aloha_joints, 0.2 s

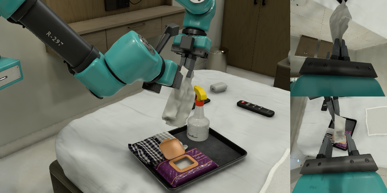R joints -14 66 82 -112 -36 -129, 740 171 870, 10 82 -56, 99 -12 0, 41. L joints 5 57 64 8 63 -103, 750 271 853, -4 -46 -88, 100 -8 -1, 2. Camera 999 -498 1170, -40 81 -44, 90 43 -2
[0.090, 0.988, 1.119, 0.145, 1.094, -1.800, 0.02, -0.241, 1.157, 1.434, -1.961, -0.628, -2.249, 0.43]

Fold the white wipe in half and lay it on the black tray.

[0.057, 0.959, 1.176, 0.015, 1.041, -1.707, 0.00, -0.210, 1.184, 1.492, -1.696, -0.719, -2.526, 0.48]
